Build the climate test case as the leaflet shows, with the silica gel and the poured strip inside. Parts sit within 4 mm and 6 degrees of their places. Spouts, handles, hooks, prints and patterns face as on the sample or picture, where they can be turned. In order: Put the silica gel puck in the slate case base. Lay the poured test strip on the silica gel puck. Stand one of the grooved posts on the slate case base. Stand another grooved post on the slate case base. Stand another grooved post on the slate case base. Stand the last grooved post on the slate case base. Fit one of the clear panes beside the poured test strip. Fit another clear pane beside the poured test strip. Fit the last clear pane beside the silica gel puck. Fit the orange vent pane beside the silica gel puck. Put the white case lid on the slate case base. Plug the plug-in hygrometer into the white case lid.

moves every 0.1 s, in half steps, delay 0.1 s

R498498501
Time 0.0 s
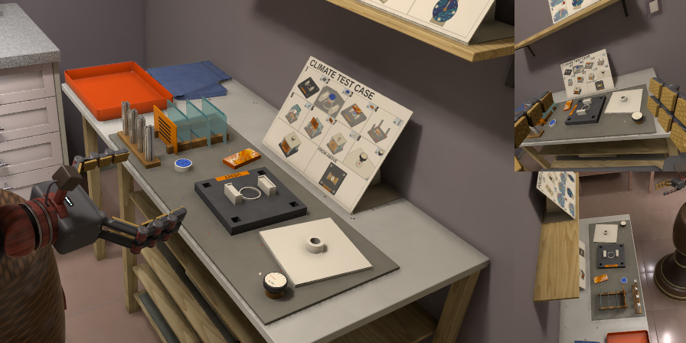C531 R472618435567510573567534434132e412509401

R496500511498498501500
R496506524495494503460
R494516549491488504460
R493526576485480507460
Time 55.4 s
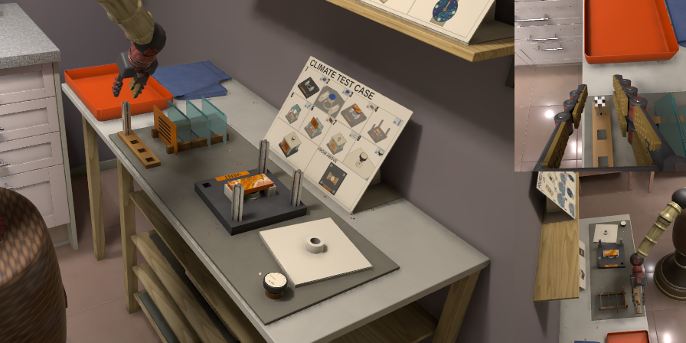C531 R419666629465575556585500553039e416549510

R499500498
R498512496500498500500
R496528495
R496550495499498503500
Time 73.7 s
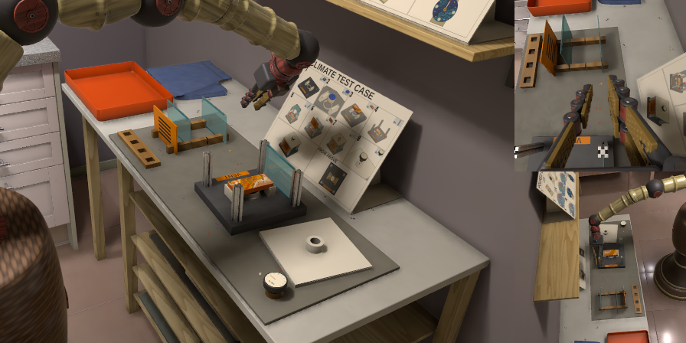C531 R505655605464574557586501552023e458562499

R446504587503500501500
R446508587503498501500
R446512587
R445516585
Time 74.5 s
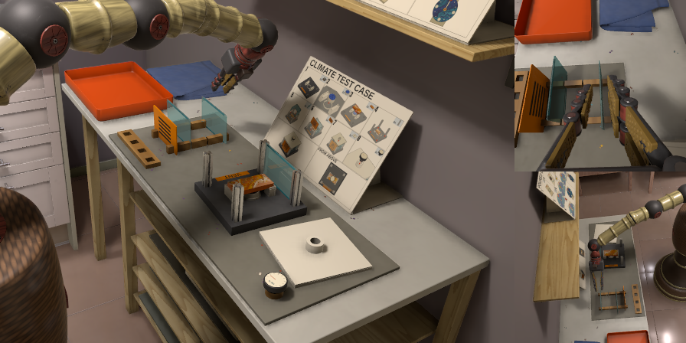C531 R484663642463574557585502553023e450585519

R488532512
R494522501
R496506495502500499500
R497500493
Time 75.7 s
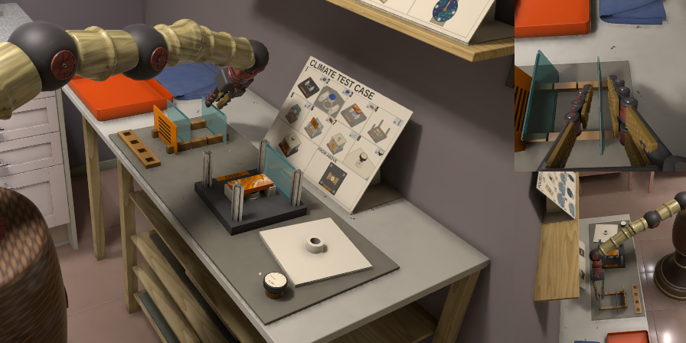C531 R481681645462573557584502554023e450600521

R497508493
R494500492
R494496492502500499500
hold
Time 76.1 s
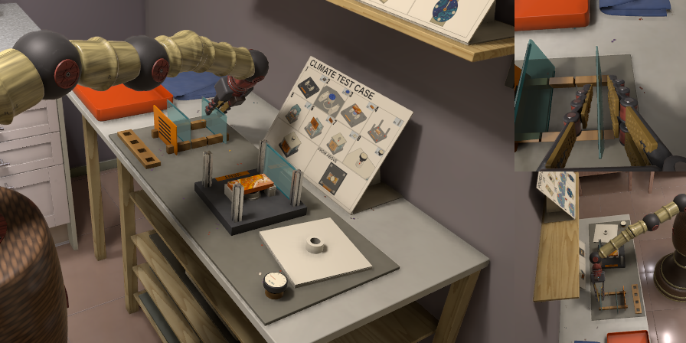C531 R481684645462573557584502554019e450602521

R497494493
hold
hold
hold
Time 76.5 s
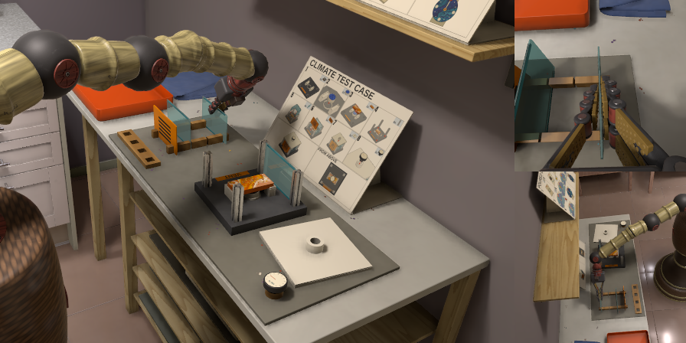C531 R481684645462573557584501554002e450602521

R494488492
R494478492
R494462492
R496450491
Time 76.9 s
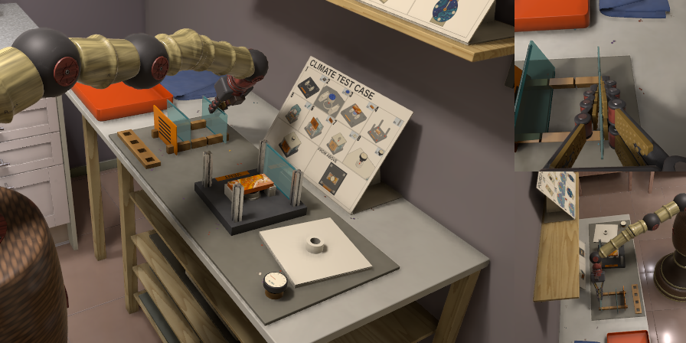C531 R481682645462573557584501554001e450599521

R498438481
R500436467
R505436445
R508446421
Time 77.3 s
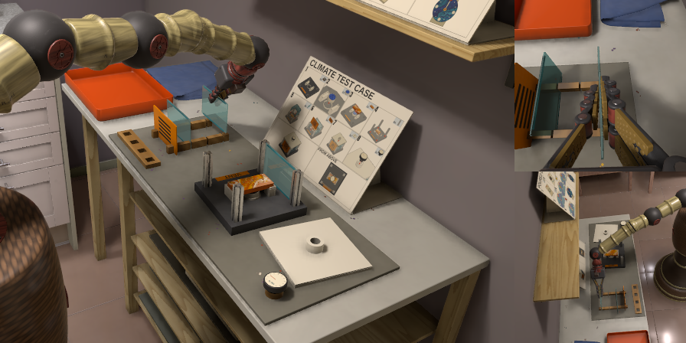C531 R482670641463573557584501554001e450582517

R510456403498502501500
R509462392
R512464388
R512466388498500501500
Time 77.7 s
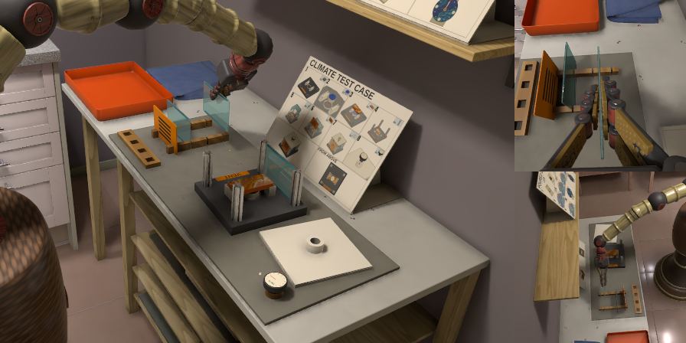C531 R484662621464573558585501552001e450561505

R513466390
R513466390
R513466390498500501500
R515468389
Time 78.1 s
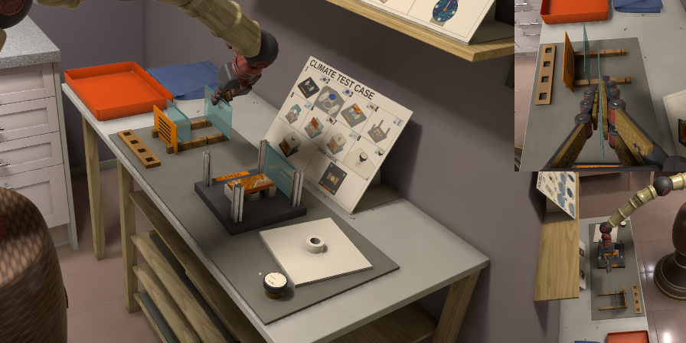C531 R486656601464573558586501551001e449549495

R514470388500500500500
R514470388
R514472388498500501500
R514476388
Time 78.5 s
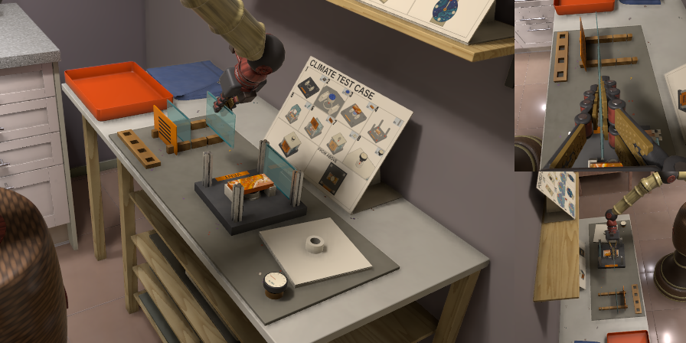C531 R490650575465573559586500550001e447535477

R513482390498500501500
R515488394
R512500408498500501500
R510510427
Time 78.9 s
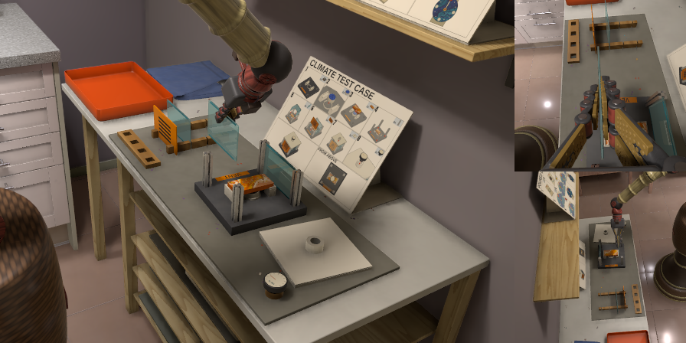C531 R492647553466573559587501550001e447530466

R506518455
R502520477500500500500
R500514491
hold
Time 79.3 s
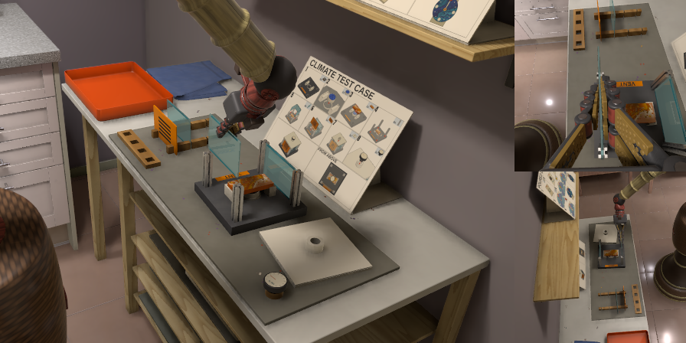C531 R494651545465573559587501550001e448531464

hold
hold
R500500496
R500506496500502500500
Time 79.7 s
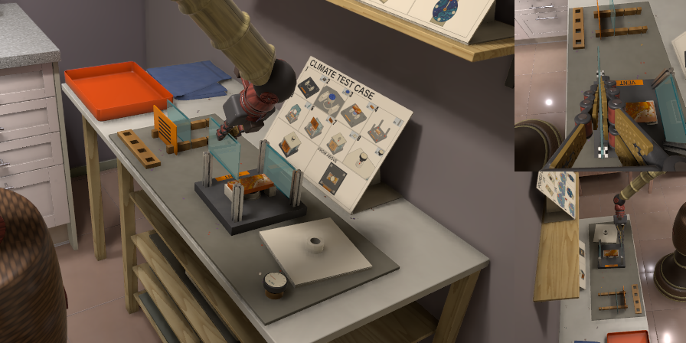C531 R494651545466573559587501549001e448531464

R499510498
R499508498
R499508498
R498506496
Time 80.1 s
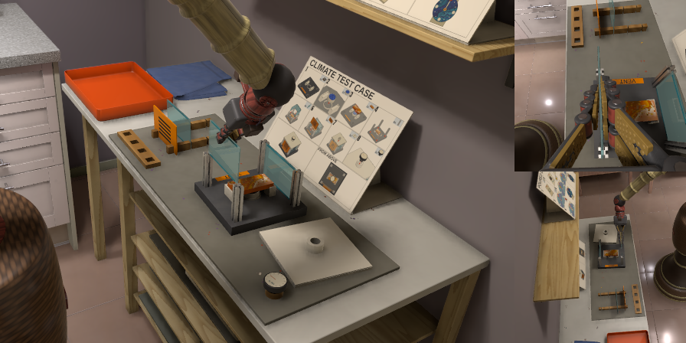C531 R494654545466573559587501549001e449532465

hold
R498498496
hold
hold
R499512498
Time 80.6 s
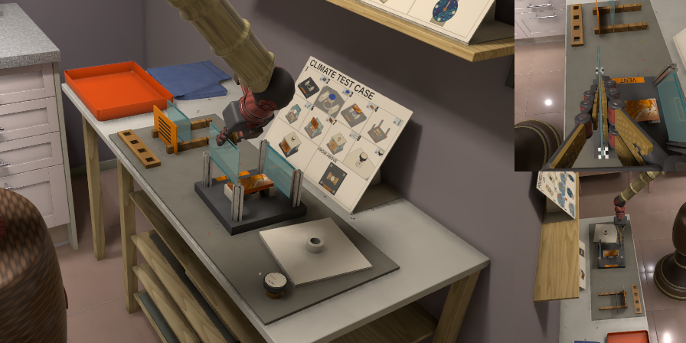C531 R494655545466573559587501549001e449533465

R499528498
R498550496
R500562496
R498572496
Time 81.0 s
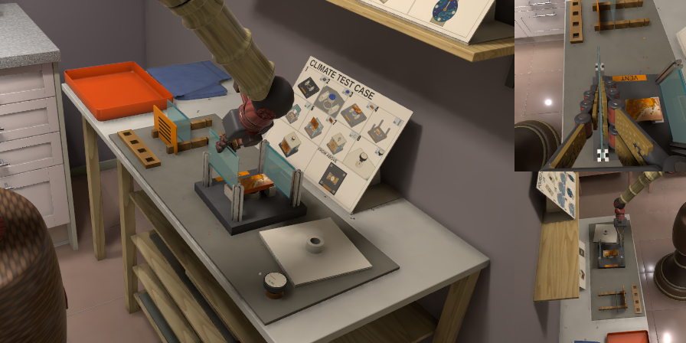C531 R493663545466573559587501549001e453539467

R499566498
R498548496
R498528496500500500517
R498510496
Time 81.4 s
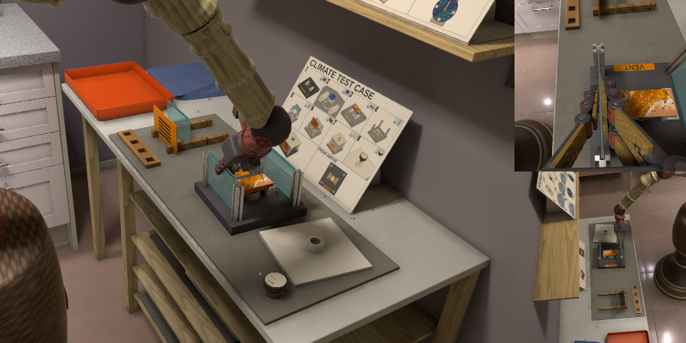C531 R493676545466573559587501549001e457546469

hold
hold
hold
hold
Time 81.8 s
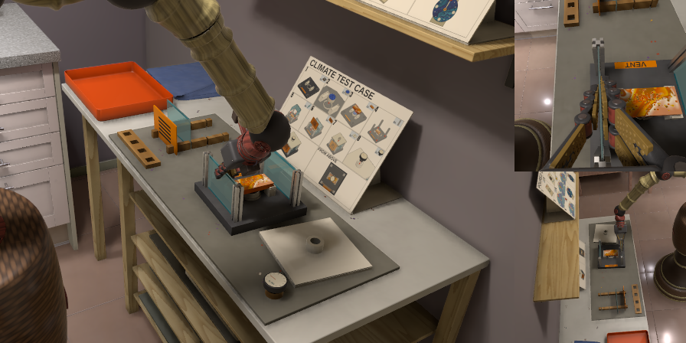C531 R493677544466573559587501549008e457546469

hold
hold
hold
hold
R499480498
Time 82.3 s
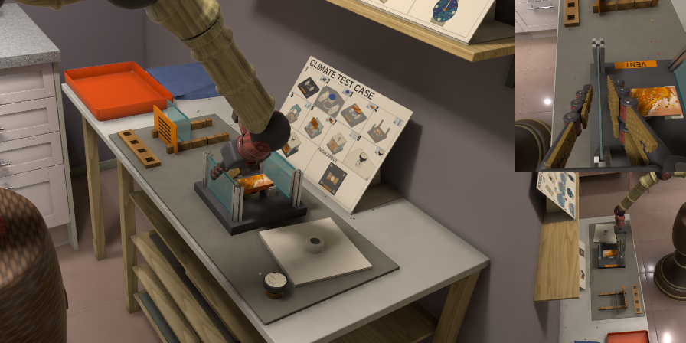C531 R493677545466573559587502549023e457546469

R498462501
R494442511
R485434525
R477436550
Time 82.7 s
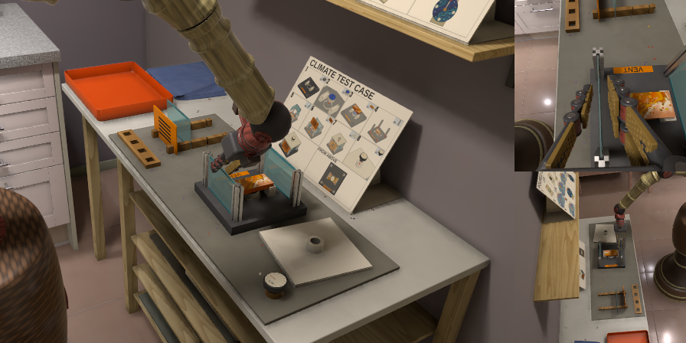C531 R493669546466573559587501549023e453540469

R468446574499498498500
R463462590
R458474599500498500500
R457484602
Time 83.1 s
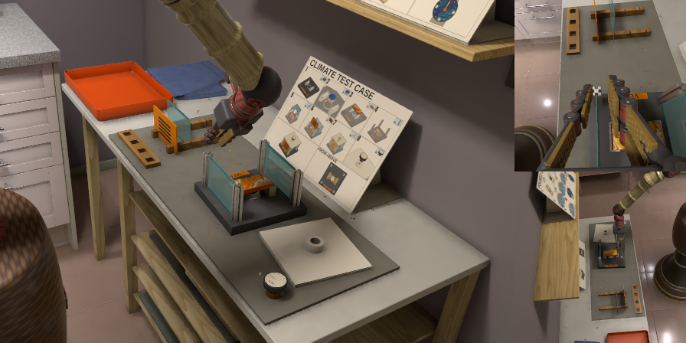C531 R486660563466574558587501550023e447537477

R457488602502498499500
R456496600502498499500
R457500602
R457504602500498500500
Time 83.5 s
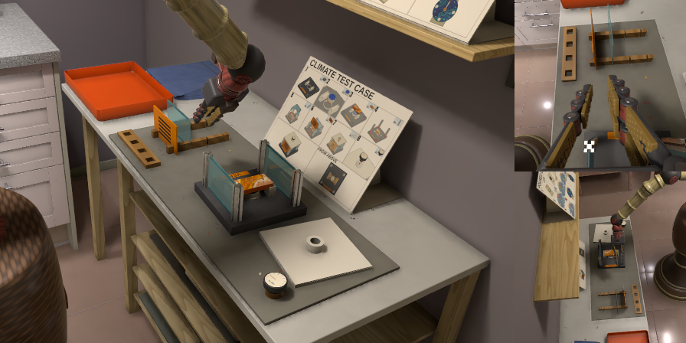C531 R478659583465574557586501551023e444539486

R457506602
R457508602
R458512599502500499500
R459516596
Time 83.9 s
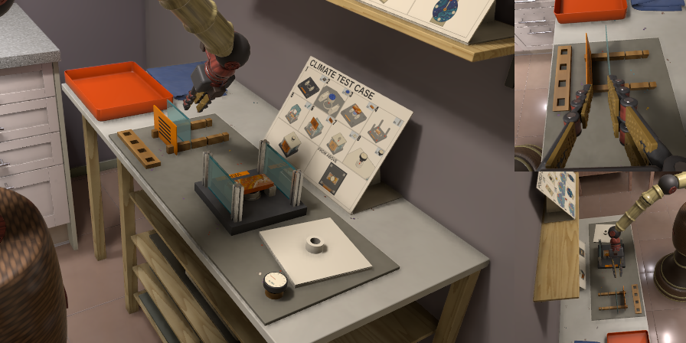C531 R468661608464575556585502552023e440548502

R463520590502498499500
R469524576
R476526557
R485524534
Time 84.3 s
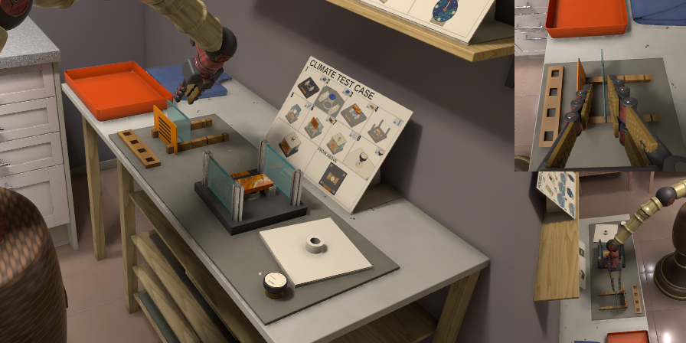C531 R460667627463575555584502554023e438559512

R493518514
R498510501
hold
hold
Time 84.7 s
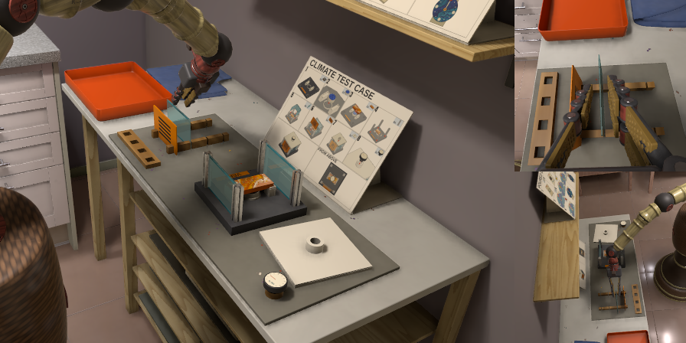C531 R459671630464575556584501554023e438562514

hold
R493506503
R488518508
R488538508
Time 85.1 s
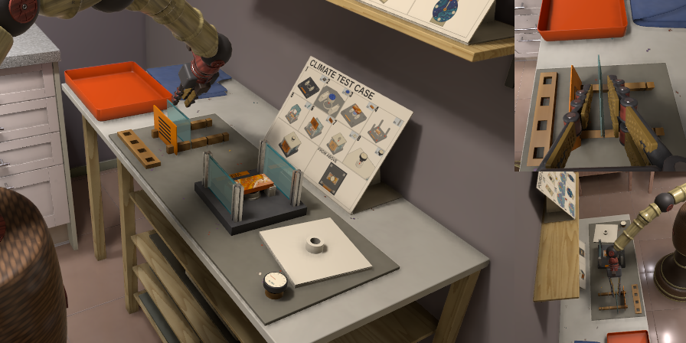C531 R458672631464575556584501553023e438564515

R495552503
R499548498
R500532496502500499477
R499512494
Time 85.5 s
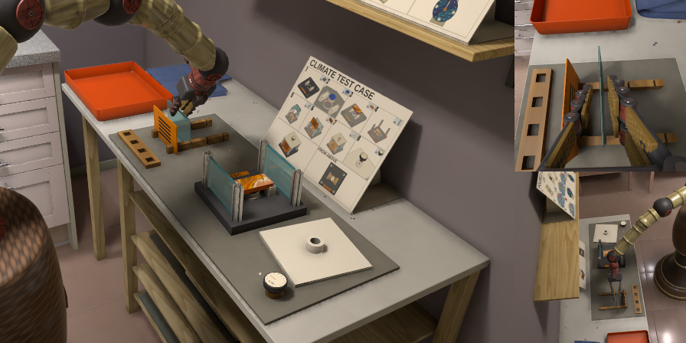C531 R457682633463575556584501554023e439571517

R497502495
hold
hold
hold
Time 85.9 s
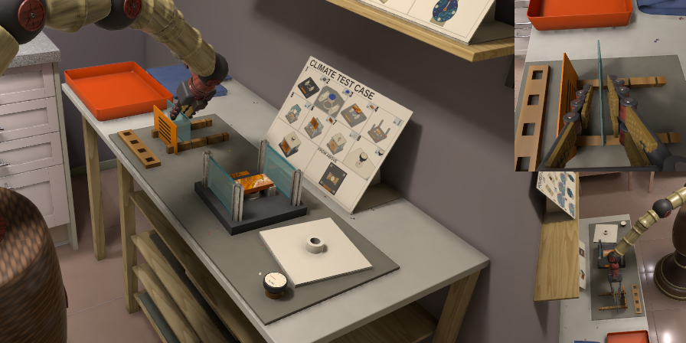C531 R457684632464575556584501554018e438571517

hold
hold
hold
hold
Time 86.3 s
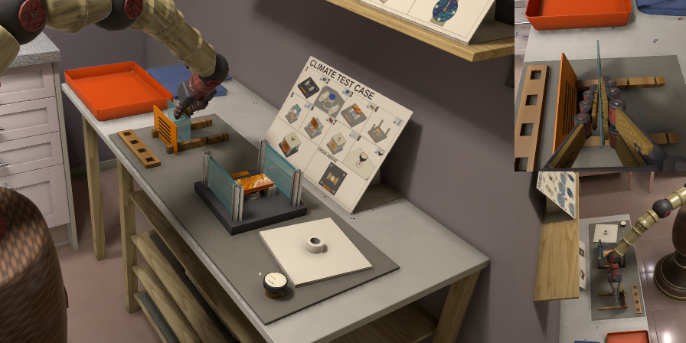C531 R458684632464574556584500554002e439571517

R495488494
R495478494
R495464494
R497450493
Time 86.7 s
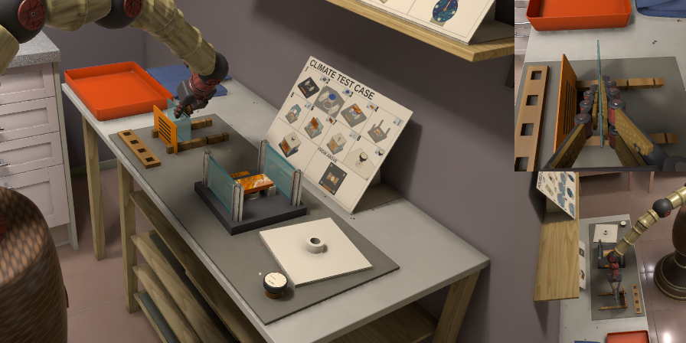C531 R458681632464574556584500554001e438569517

R500428487496504502500e496468491
R509408476496510502500e492448477
R523402459495518498500
R535410442492526497500
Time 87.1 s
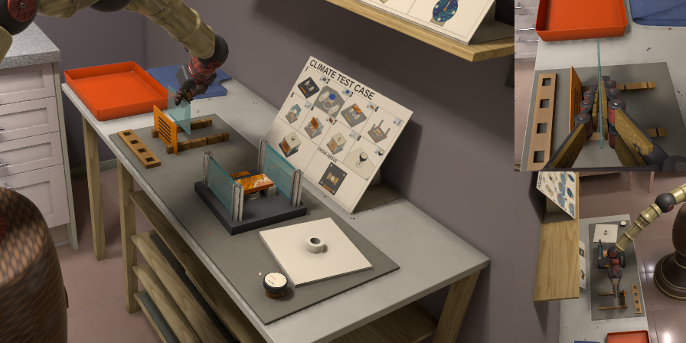C531 R459667629467575557587501549001e436554510

R545428431489532496500
R549444424489536496500
R550456422489536496500
R547464421490536498500
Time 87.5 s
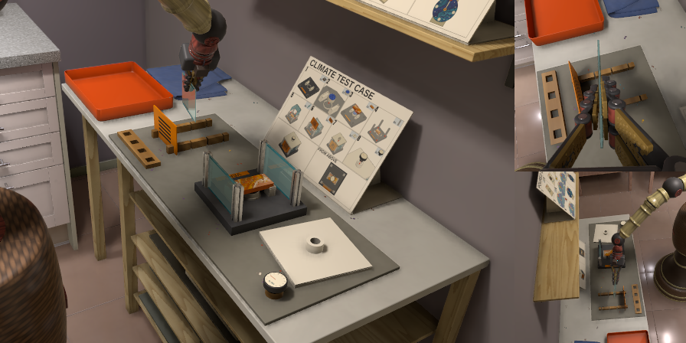C531 R468653615483580558596501527001e432537498

R548472418491538500500
R550476417491538500500
R550480417493538499500
R552482418495538498500
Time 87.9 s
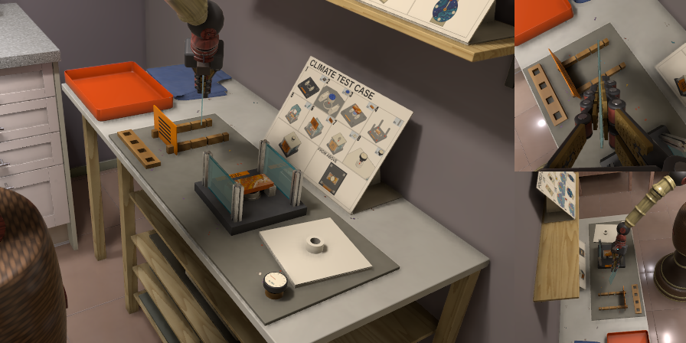C531 R478648598499583556600502500001e430526489

R552486416496540500500
R550486417497540499500
R549488415499538498500
R549490415500538500500
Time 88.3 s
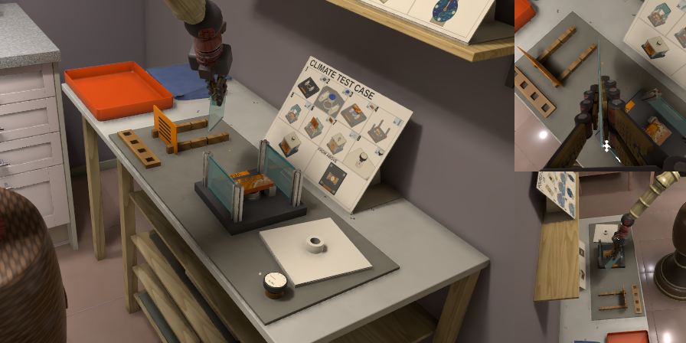C531 R489645582514584552596501472001e428518480

R552492416502540499500
R552492418503540496500
R550494417505538496500
R549496415506538495500
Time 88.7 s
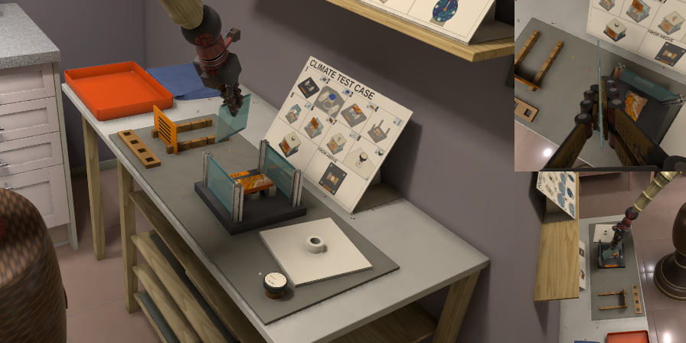C531 R500644565529583548585501447001e428514473

R549498415506538493500
R550502417506538493500
R549508420506538493500
R546514423506536493500
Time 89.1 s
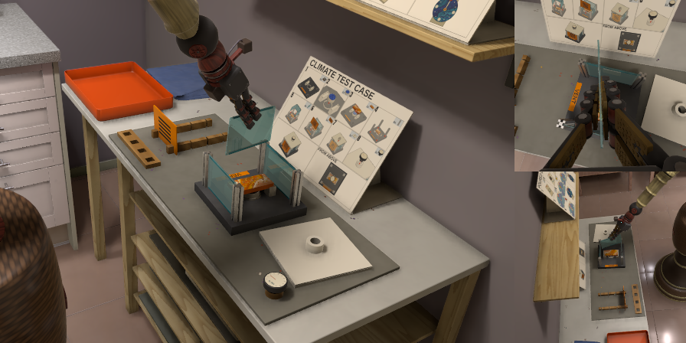C531 R509644550543580543570501428001e427512469

R539518433505530491500
R530524446503524492500
R518524463502516495500
R509522481501510497500
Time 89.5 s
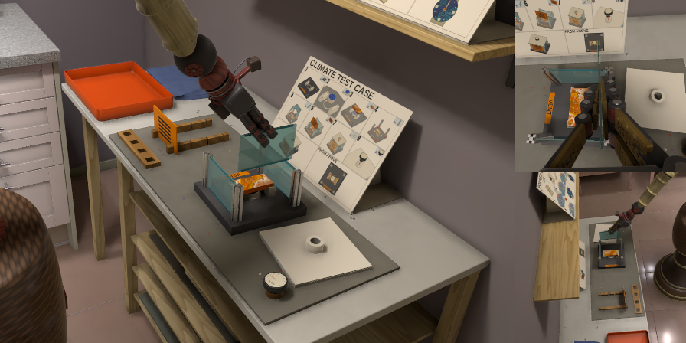C531 R518649536556576534551501414001e429516467

R502512490
R500502496
hold
hold
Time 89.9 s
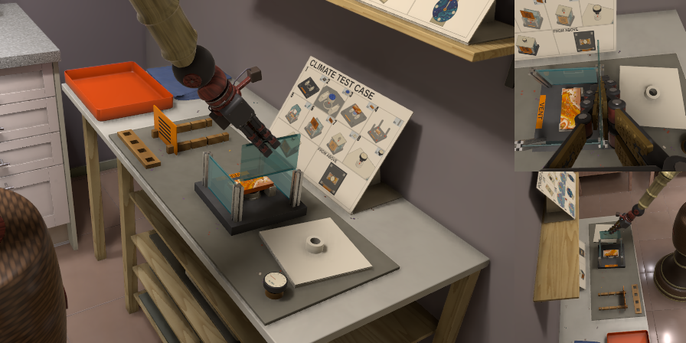C531 R518652535558575532549500413001e429517468

hold
hold
R501502497
R501508497
R501510497
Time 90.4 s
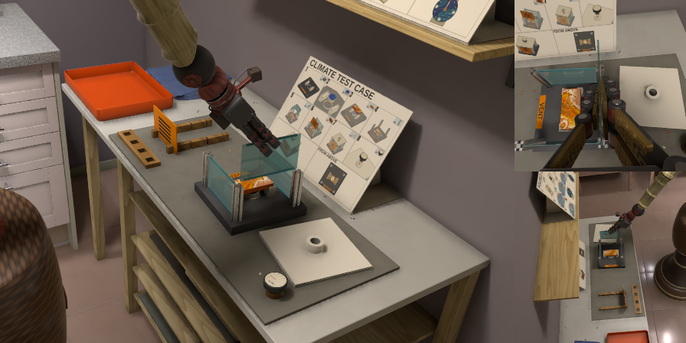C531 R519652535557575532549500413001e430518468

R499508498
R499508498
R498508496
R498504496502500499500
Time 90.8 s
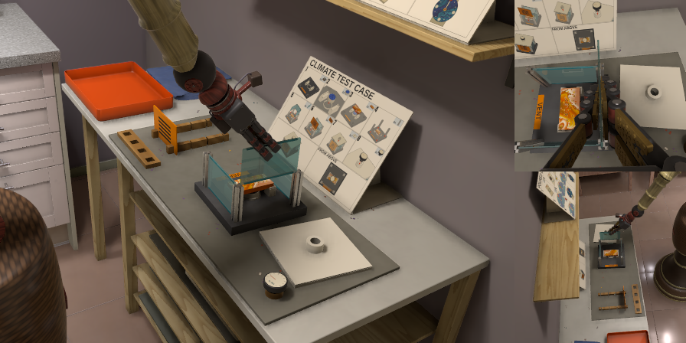C531 R519655535557575532549500413001e431520469

hold
hold
hold
R500512496
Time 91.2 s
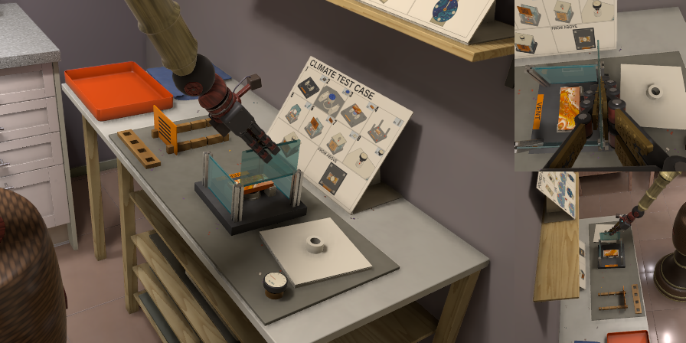C531 R519655535558575533549501413001e430520468

R500530496
R498550496
R499562498
R497570499
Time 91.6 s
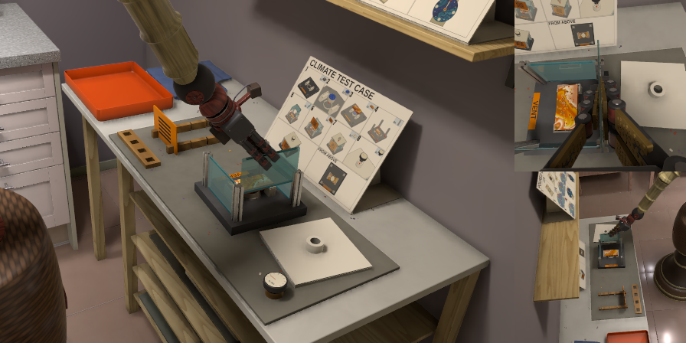C531 R519664535558575533549501413001e433528471

R498566496e527554525
R498548496
R498530496500500500517
R498510496
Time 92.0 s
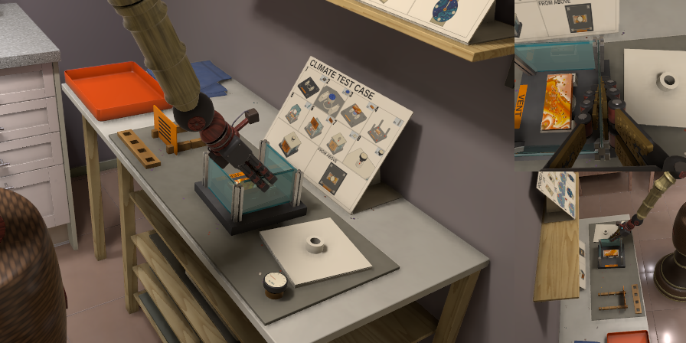C531 R519677535558575533549501413001e437536474

hold
hold
hold
hold
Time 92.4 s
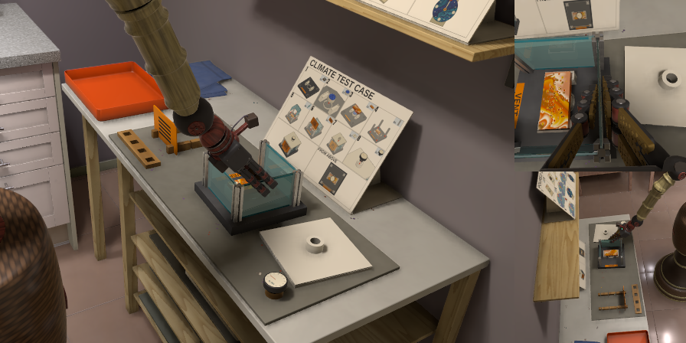C531 R519678535558575533549500413016e437537474

hold
hold
hold
hold
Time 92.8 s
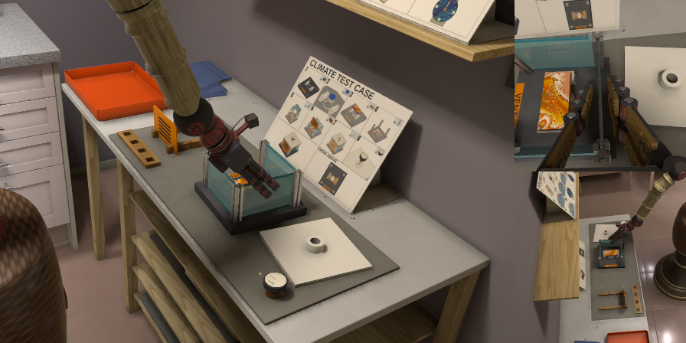C531 R519678535558575533549500413023e437537474

R499482498
R497462499
R495436503500498500500
R490420507500494500500
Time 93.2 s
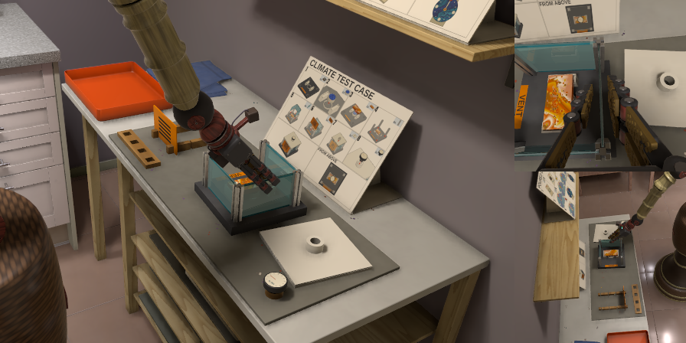C531 R518671535558575533549500413023e434531472

R481412520499488503500
R471414533496480506500
R461424549494474507500
R452442558493468508500
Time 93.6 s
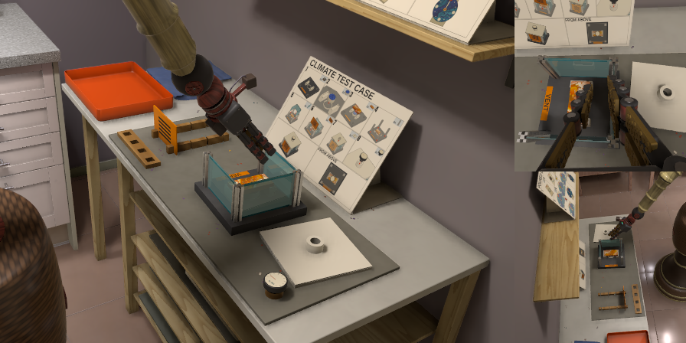C531 R513654543551577538560500420023e429519469

R446460565493464508500
R444472566494464507500e492498511
R443482566494464507500e495506518
R443490566494462507500e499514522
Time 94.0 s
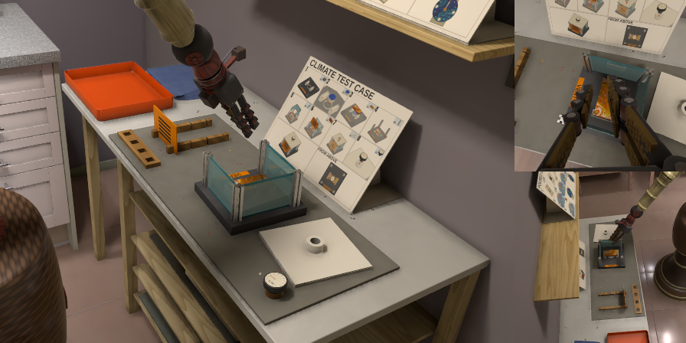C531 R501648557536582545578500438023e426516471

R443496568495462504500
R443500568497462504500
R443504566497462504500
R443508566498462501500
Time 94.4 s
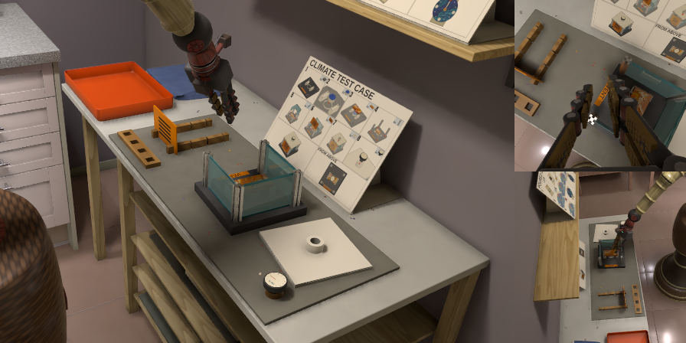C531 R490648571521584550592500461023e425520475

R443512566500462500500
R443514566501464502500
R443516566503464501500
R443516566504462500500
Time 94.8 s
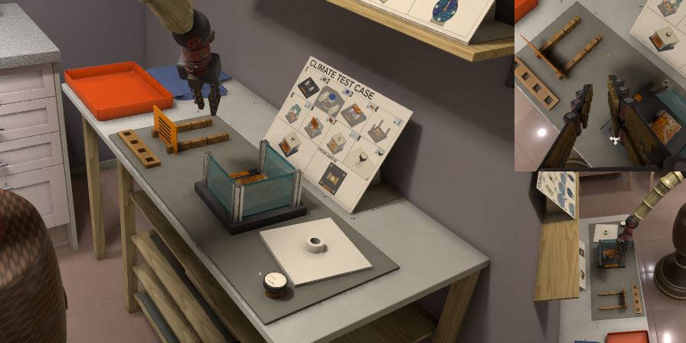C531 R478652586507584553599500486023e425526482

R443520566504462500500
R443520566507462501500
R443522566507464501500
R444524564510464502500
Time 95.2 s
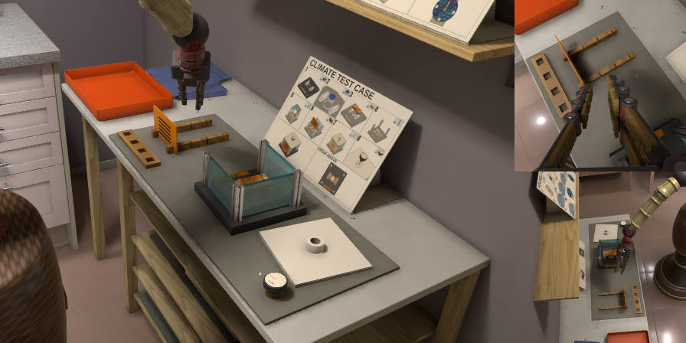C531 R466656601492582556599501513023e426535491

R444524564510464502500
R445526561510464502500
R447526562511466504500
R449528557511468504500
